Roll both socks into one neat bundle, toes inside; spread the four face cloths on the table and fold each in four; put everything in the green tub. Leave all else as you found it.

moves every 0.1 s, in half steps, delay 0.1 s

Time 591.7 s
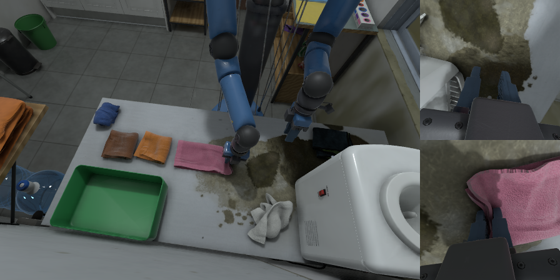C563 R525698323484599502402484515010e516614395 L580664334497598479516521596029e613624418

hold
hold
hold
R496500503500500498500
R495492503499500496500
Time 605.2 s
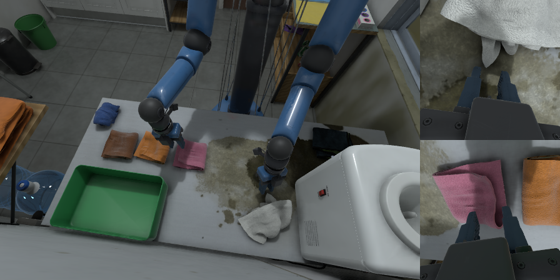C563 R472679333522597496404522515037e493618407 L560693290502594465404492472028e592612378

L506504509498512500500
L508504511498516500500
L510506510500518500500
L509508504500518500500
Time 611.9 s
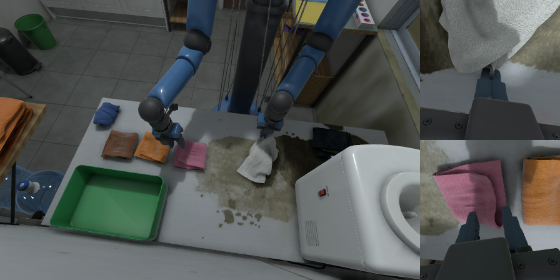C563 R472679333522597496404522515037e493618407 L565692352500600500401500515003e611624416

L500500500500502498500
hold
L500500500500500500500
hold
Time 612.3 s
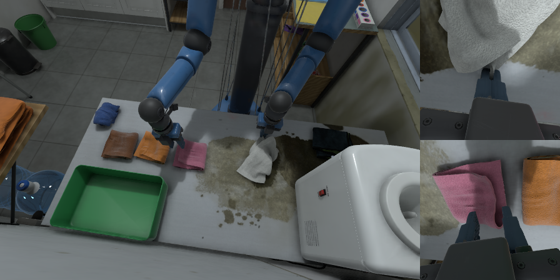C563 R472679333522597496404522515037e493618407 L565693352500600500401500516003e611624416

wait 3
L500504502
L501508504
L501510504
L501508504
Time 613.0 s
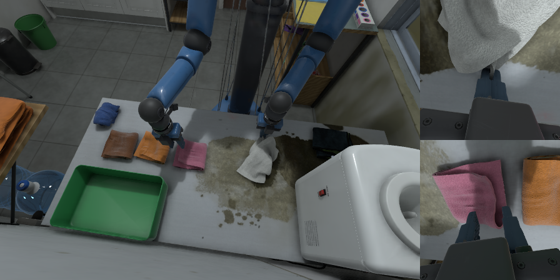C563 R472679333522597496404522515037e493618407 L565694352500600500401500516003e611624416

L501506504
hold
hold
hold
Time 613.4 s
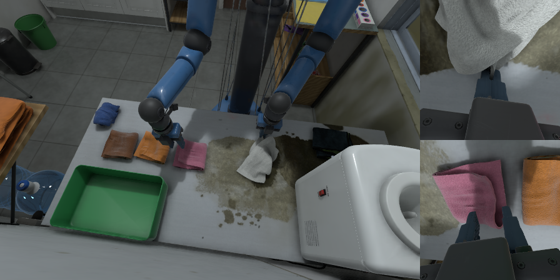C563 R472679333522597496404522515037e493618407 L565695353500600500401500516003e612624417

R506498499500494500494 L502500500500500500527
R512498498498484502500
R519498494497474505500 L503498505
R523500493497468505500 L504496509
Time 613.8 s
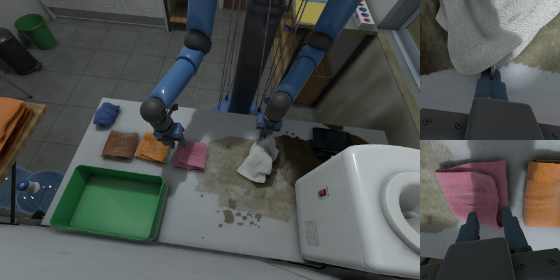C563 R474679332521598497403521507037e494618407 L565695353500600500401500516003e612624417

R525498493497464507500 L507492513500504500500
R526498495497464507500 L509488516500508500500
R526498495497464505500 L512484518500508500500
R525498493497464505500 L512484518500508500500
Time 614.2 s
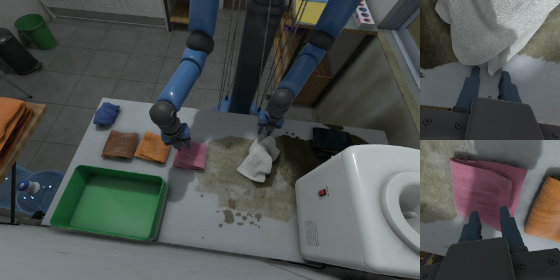C563 R480679331517599501403517480031e496618406 L567693356500600500402500519030e614624419

R525498493497464505500 L513484514500508500500
R525498493497464507500 L514486511500508500500
R525498493495466507500 L518488507500510500500
R525498493495466505500 L521488502500514500500
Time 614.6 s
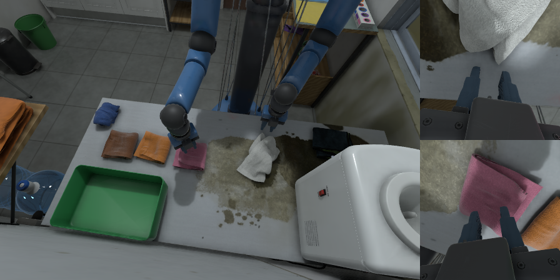C563 R485679329512599502412512454031e498618405 L570690359500600500403500525030e616623423

R525498493497464505500 L522486500500514500500
R525496491497464507500 L522488500500512500500
R525498491497464507500 L520488500500512500500
R525498491497466505500 L520488498500512500500
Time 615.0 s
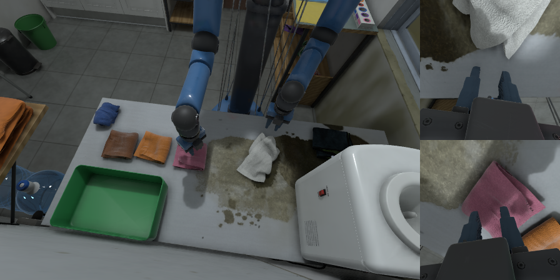C563 R491678327507600502427506431031e500618405 L575687359500600500406500535030e618623426

R525498493497466505500 L518490498500510498500
R525500493497464505500 L512494500500506498500
R527502493497464505500 L506498499
R527502491495464505500
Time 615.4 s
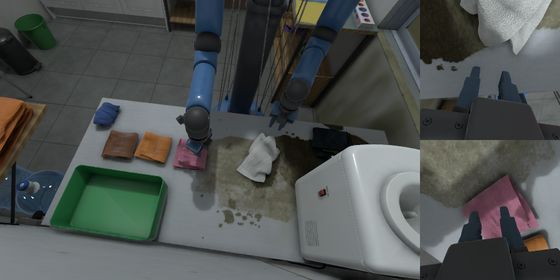C563 R496678325503600501449502414031e503618404 L578685359500600500409500541030e618623428

R535502489495464503500 L500500500
R542504488494466501500
R546506487496466501500
R546508487496464501500
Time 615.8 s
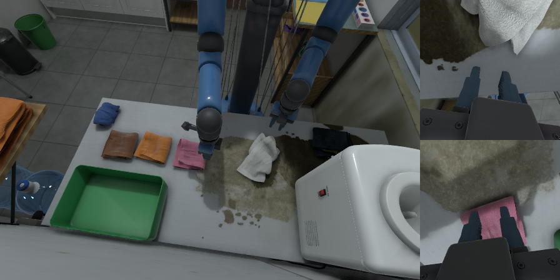C563 R506679323500600498477498403031e506618404 L578685359501600500409501541030e618623428

R546508487494464499500
R544510487494464499500
R546510487496464499500
R546508487496464499500
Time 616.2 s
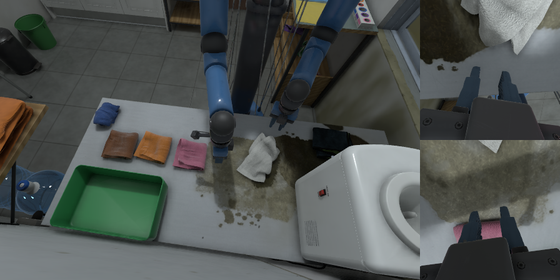C563 R515681320501600494501494400031e508618403 L578685359501600500409501541030e618623428

R544508487494464499500
R542510488494464499500
R539512490496464501500
R535512491496466501500
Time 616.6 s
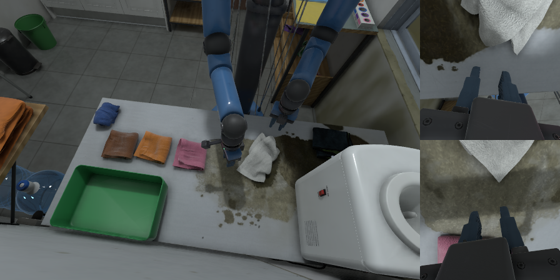C563 R524684317503600491528491405031e511617401 L578685359501600500409501541030e618623428

R533514489496466499500
R529518490498464498500
R525520491500464498500
R521520492500464498500
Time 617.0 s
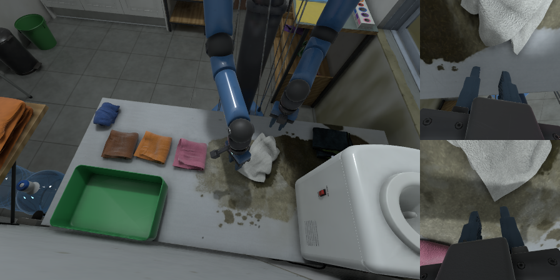C563 R531687315506599491553489416031e513616398 L578685359501600500409501541030e618623428

R521520492498464498500
R521520494498466500500
R517514495500472500500
R511510496500480498500
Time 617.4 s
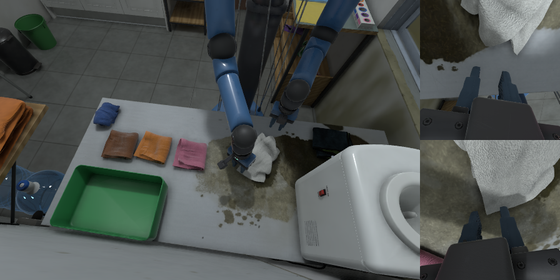C563 R536692313509599492573488433031e515613394 L578685359501600500409501541030e618623428

R505506497500488498500
R500500500500496500500
hold
hold
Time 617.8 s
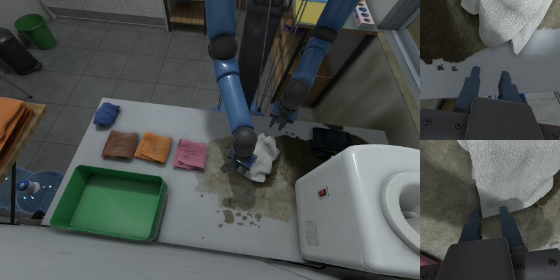C563 R537693313510599493578488438031e515612392 L578685359501600500409501541030e618623428

R500500500 L500498498498506498500
L499498496497514496500
L499498494495522495500
L496500493493528493500
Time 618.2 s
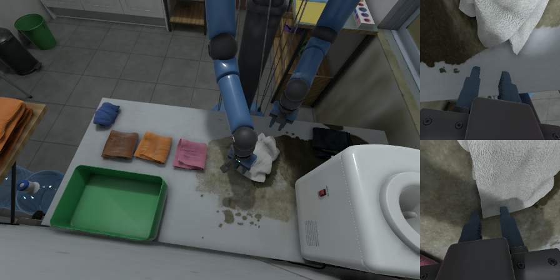C563 R537693313510599493578488438031e515612392 L578685358502600498412503547030e618623428

L496500493493530493500
L496498493493530493500
R500504502500502500500 L496498491493530493500
R502508502500504502500 L496498491492530491500
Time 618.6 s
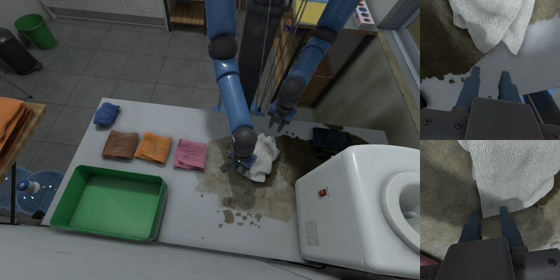C563 R537693313510599493578488438031e515612392 L578685356506599491425510566030e619623427

R503512504500506502500 L498498490492530491500
R503514504500508502500 L496498493493530493500
R503518505500508502500 L496498493493530493500
R503518504500506502500 L496498491493530493500
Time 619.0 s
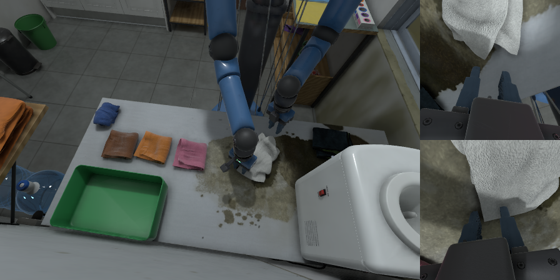C563 R537696313508599493575489434031e516612392 L577685354509598484443518580030e620623427

R502514502502502502500 L496498493495524493500
R500508500502500502500 L497500495497516495500
R500504500 L499500496498508498500
hold
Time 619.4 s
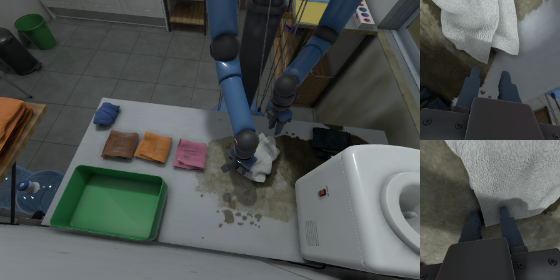C563 R538698314507600494574491433031e517611390 L576685353510597479458524587030e620623427

hold
L500500500500500500500
R498504500500500500470
hold
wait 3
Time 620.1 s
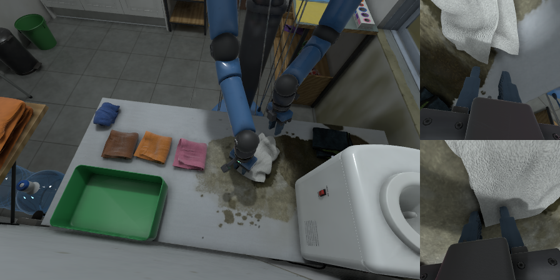C563 R537698314507600494574491433023e517611390 L576685353510597478458524588030e620623428

hold
hold
hold
hold
hold
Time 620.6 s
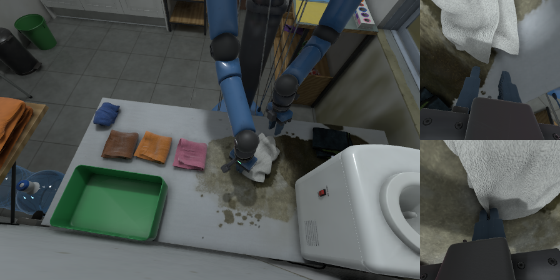C563 R537698313507600493574490433003e517611390 L576685353510597478458524588030e620623428

L499504496495500497500
L498508492489498494500
L498512490484496493500
L500516488482496489500
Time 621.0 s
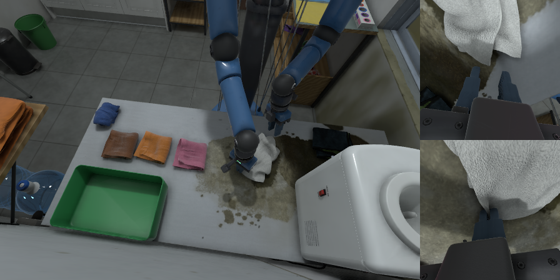C563 R537698313507600493574490433003e517611390 L576686352513595473458530586030e621623427

L500520488482498491500
L500520490487498494500
L503520493
L503520493
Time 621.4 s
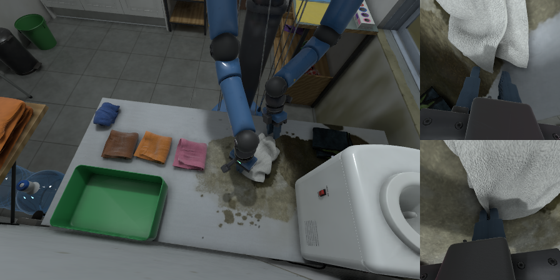C563 R537698313507600493574490433003e517611390 L576691349519591463458542581030e621623426

L503518493
L501512496
L502506498
hold
